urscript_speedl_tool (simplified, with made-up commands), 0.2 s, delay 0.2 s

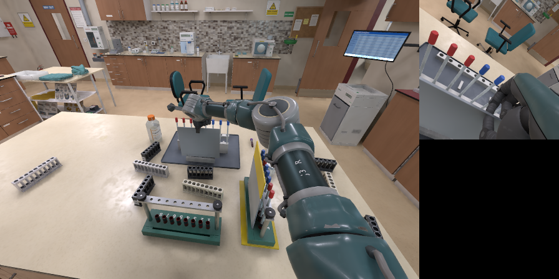R -48 445 693, 1 99 10, 21 -10 97, 0, tips 17 37 106, 19 51 108, 6 43 65, -9 41 58, -21 40 53. Base. Head -29 35. Camera 657, 0 58 81, 100 0 0

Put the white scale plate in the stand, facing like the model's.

speedl(in_tool([0.014, -0.160, -0.168, 0.02, -0.04, -0.01]), a=5)
rq_move(255)
set_thumb([0.000, 0.000, 0.000])
set_index([0.000, 0.000, 0.000])
set_middle([0.000, 0.006, -0.003])
set_ring([0.000, 0.000, 0.000])
set_little([-0.002, 0.005, -0.003])
set_base([0.000, 0.000, 0.00])
set_head([0.00, 0.00])
